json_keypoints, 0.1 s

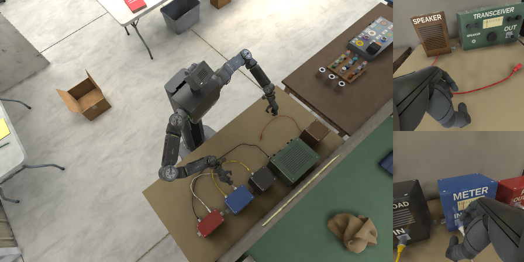R 503 -200 112, 49 50 -71, 71 -70 0, 20, tips 13 17 91, 14 62 91, 5 36 62, -8 34 55, -18 33 50. L 410 382 39, 4 -51 -86, -100 -7 0, 14, tips 14 -20 90, 14 -58 91, 5 -36 62, -8 -34 55, -18 -33 50. Base. Camera 684 -518 1674, -34 24 -91, 74 66 -10
{"right": {"points": [443.9, -260.3, 197.3, 488.8, -186.2, 111.9, 517.1, -214.2, 111.8], "thumb": [13.3, 16.7, 90.9], "index": [14.0, 61.9, 91.5], "middle": [5.4, 36.3, 61.9], "ring": [-8.1, 33.6, 55.4], "little": [-17.6, 33.0, 49.8]}, "left": {"points": [405.5, 443.4, 141.6, 392.7, 381.0, 38.5, 427.0, 383.4, 38.5], "thumb": [14.0, -20.0, 90.4], "index": [14.2, -57.8, 91.1], "middle": [5.2, -36.3, 62.1], "ring": [-8.5, -33.8, 55.3], "little": [-18.1, -32.9, 49.9]}, "base": [0.0, 0.0, 0.000]}

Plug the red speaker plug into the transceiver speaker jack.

{"right": {"points": [443.7, -260.5, 197.5, 488.5, -186.2, 112.2, 517.1, -214.4, 112.1], "thumb": [13.2, 16.8, 90.9], "index": [13.9, 62.7, 91.7], "middle": [5.5, 36.3, 61.9], "ring": [-8.2, 33.6, 55.4], "little": [-17.4, 33.0, 49.9]}, "left": {"points": [410.9, 388.9, 154.6, 403.8, 323.6, 52.7, 438.0, 329.0, 52.8], "thumb": [14.1, -19.5, 91.0], "index": [13.6, -58.6, 91.2], "middle": [5.2, -36.3, 62.2], "little": [-17.9, -32.9, 50.0]}}
